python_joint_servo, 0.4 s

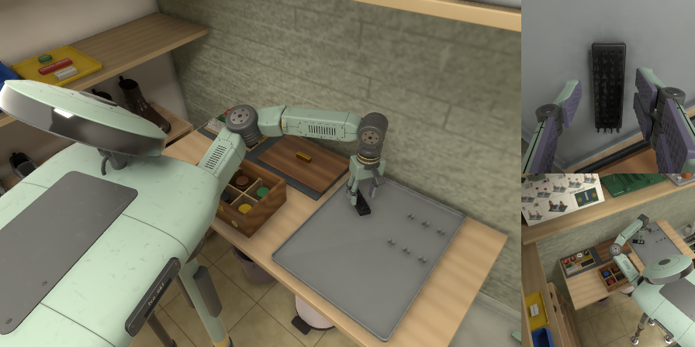R joints 0 108 86 88 72 95 54, 605 -393 59, 0 0 -100, -60 80 0, 52. Torso joints 593. Base. Camera -162 -470 864, 64 35 -69, 41 -91 -8
arm.servo_j([0.000, 1.883, 1.496, 1.539, 1.265, 1.652, 0.938])
arm.gripper.move(0.052)
torso.move(0.593)
base.move(0.000, 0.000, 0.000)

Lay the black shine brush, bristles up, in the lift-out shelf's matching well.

arm.servo_j([-0.008, 1.847, 1.528, 1.574, 1.298, 1.612, 0.924])
